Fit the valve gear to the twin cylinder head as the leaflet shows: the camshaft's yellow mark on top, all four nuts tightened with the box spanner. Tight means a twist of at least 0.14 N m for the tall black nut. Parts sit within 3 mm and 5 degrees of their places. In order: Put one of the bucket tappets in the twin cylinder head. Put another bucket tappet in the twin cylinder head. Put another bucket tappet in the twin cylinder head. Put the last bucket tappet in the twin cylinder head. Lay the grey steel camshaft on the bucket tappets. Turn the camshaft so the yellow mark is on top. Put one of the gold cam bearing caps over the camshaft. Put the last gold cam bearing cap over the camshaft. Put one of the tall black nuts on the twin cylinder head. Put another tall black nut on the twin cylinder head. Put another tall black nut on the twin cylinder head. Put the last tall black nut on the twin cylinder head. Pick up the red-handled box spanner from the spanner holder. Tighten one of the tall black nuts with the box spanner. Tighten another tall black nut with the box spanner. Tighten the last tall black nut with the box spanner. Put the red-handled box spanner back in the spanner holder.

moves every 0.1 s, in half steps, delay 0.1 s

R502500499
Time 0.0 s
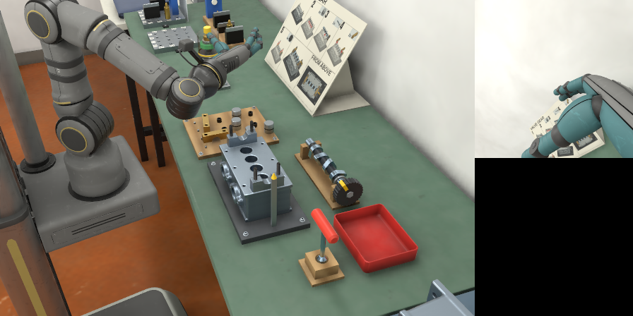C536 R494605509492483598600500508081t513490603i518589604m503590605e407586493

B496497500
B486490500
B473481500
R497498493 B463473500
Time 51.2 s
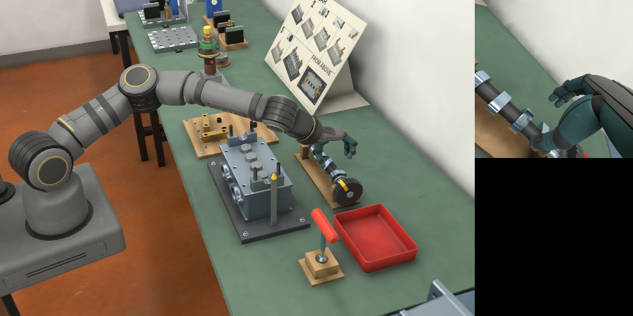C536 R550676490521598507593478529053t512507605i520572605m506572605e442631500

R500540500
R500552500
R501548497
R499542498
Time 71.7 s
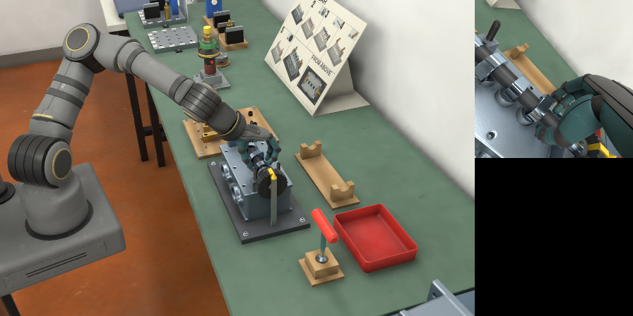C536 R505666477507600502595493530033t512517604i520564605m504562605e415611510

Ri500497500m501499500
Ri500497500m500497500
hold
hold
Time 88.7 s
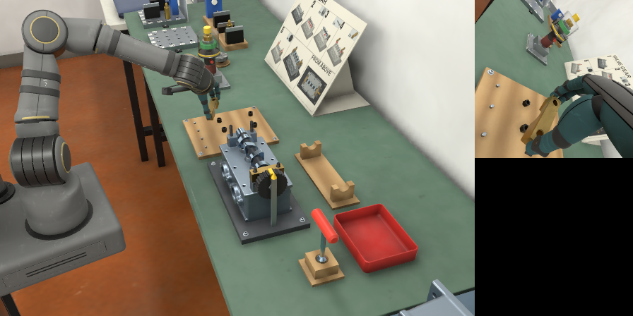C536 R477670547515598514523482596067t513499605i520579606m505579605e395599503

R523462447518542492500
R523464445516544496500
R525464444510544502500
R527464445504544509500
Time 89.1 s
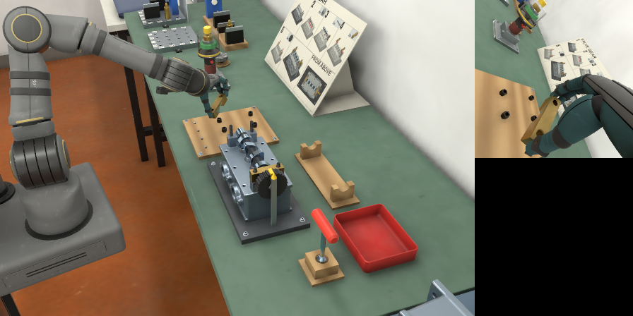C536 R481663538524595520545471585067t513499605i520579606m505579605e390594495

R528464447500544515500
R530466447496544517500
R530466447495544519500
R531468444493544520500
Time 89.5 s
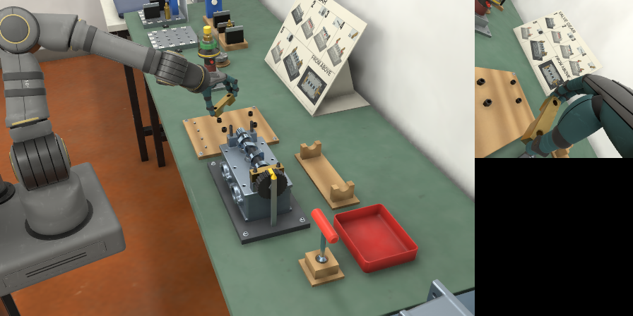C536 R484658530522596516564473572067t513499605i520579606m505579605e386594495

R533468443493542520500
R531470439493542520500e513532547
R534472436493542520500
R535484433491542521500
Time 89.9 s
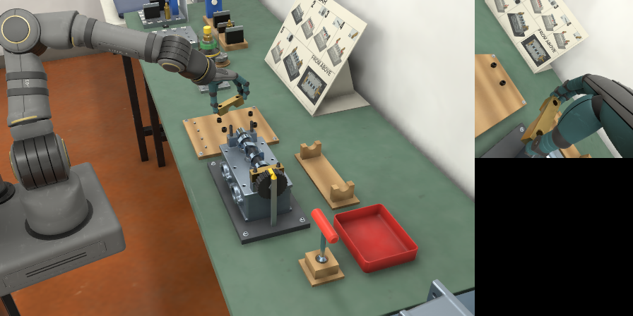C536 R490652520513599507584485552067t513499605i520579606m505579605e386598501

R537502433491538521500
R531512444492530518500
R520510464496518510500
hold
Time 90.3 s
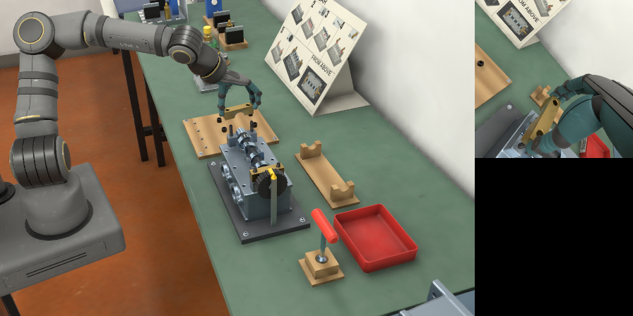C536 R494651510503600502594496534067t513499605i520579606m505579605e393602507

hold
hold
R502510499
R503520501503500501500
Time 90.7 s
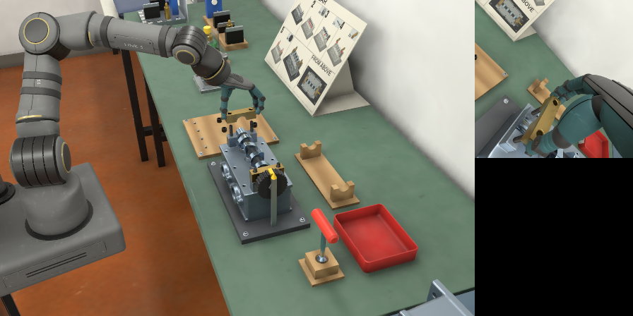C536 R496652507500600500596500529067t513499605i520579606m505579605e394602507

R502528499e504504505
R502530499
R502534499
R500538500
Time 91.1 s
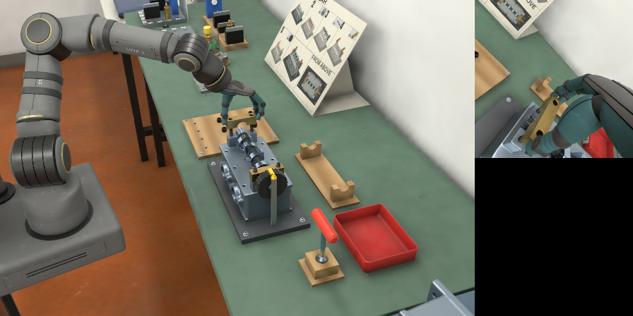C536 R496657507500600501596500529067t513499605i520579606m505579605e395603508

R502534499t500517500i500492500
R502526499
R501516497
hold
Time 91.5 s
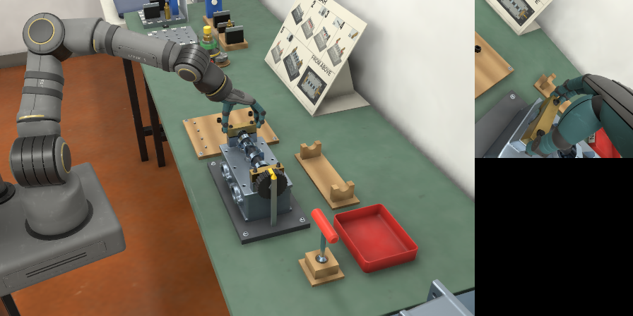C536 R496662507500600501596500529067t513499605i520579605m505579605e396603508

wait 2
Rt500513501i500494501m499493500
Rt500504500i500498500m500498500
Rt500499500i500501500m500501500
Rt500499500i500501500m500501500
Rt500498500i500502500m500502500
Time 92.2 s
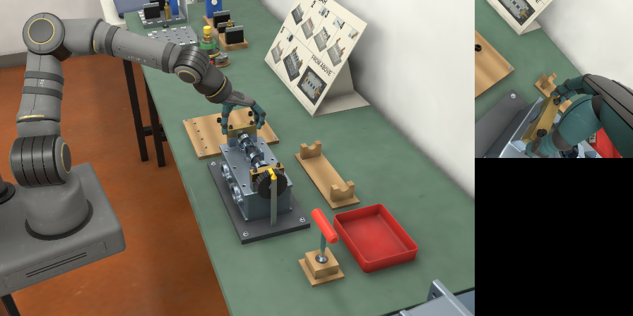C536 R496663507500600501596500529070t513498604i520580605m505580605e396603508

Rt500498500i500502500m500502500
Rt500495500i500506500m500506500
Rt500496500
hold
Rm500501500
hold
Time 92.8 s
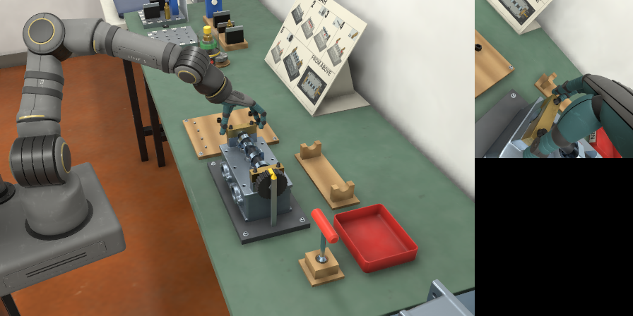C536 R496663507500600501596500529081t512492604i520587605m505586605e396603508

hold
R502470499
R502446499
R500448500
R500470500
hold
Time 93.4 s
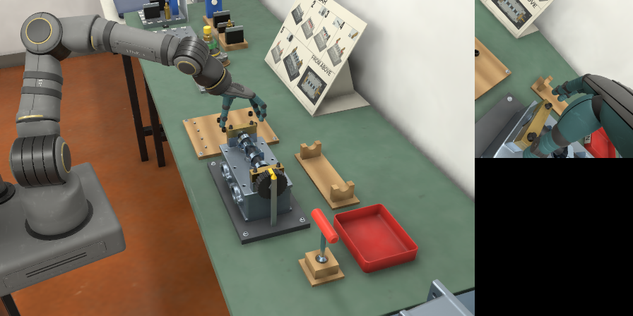C536 R496657507500600501596500529081t512492604i520587605m505587605e395602507

R502498499
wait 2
Ri499500500m500499500
Rt500499500i497500500m499488499
Rt500498499i495501499m499464487
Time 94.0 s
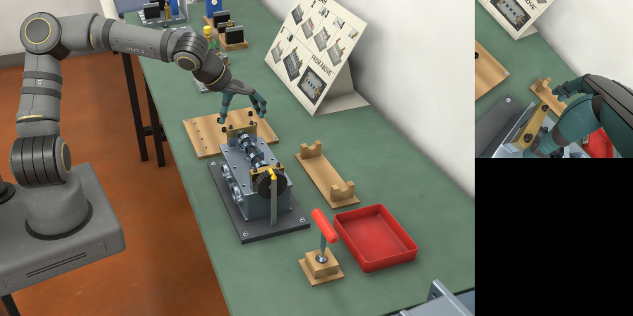C536 R496655507500600501596500529081t512492604i520587605m505586605e395602507

Rt500498499i494502499m499454467
Rt500498500i495502499m500465461
Rm501484470
hold
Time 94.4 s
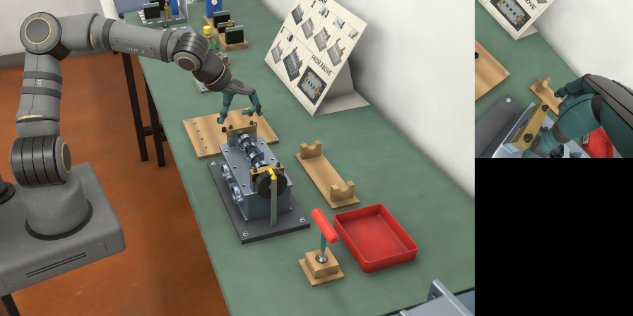C536 R496655507500600501596500529061t512490603i514587605m504541577e395602507

Rm501499495
hold
R504494520501498497500t501509501i500495501m500500499
R510488556504492490500t501515501i500489501e493508509
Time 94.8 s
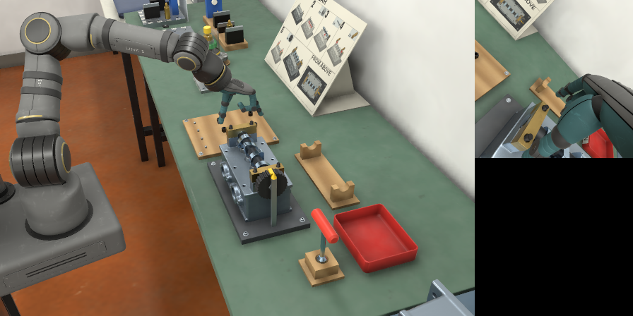C536 R496655507500600501596500529061t512490603i513589604m505537563e395602507

R516494591508484482500t500515501i500489501e490506508
R519514609513476473500t500512500i500487500e492500501
R518536612516472470500t500512500i500487500e501492491
R517552610515468468500t500513500i500488500e512490486
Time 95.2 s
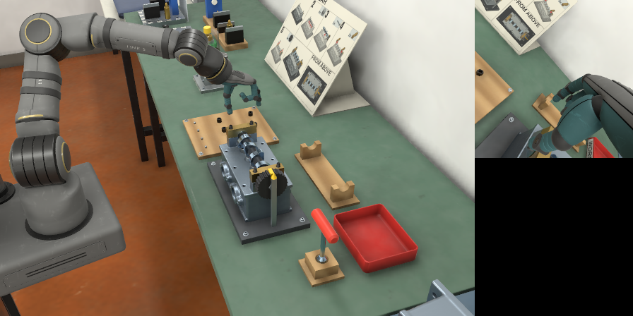C536 R498655519508600505593491536039t513505605i513576605m505537563e394603508

R518560607510468476500t500511500i500488500
R520564606499468492500t500503500i500496500
R522570606490468508500t500513497i501486497m500500498
R523578603482468520500t500501500i500497500m499500500
